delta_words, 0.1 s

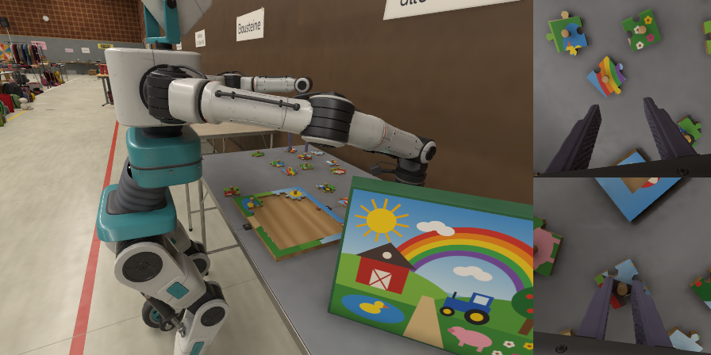R 370 436 606, 0 100 1, 39 -1 92, 25. L 148 330 1080, 0 100 0, 100 0 -9, 58. Base. Camera 458, 2 40 92, 100 -4 0

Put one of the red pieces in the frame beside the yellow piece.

R down 3 tipaway 0 L open 1 B500500500
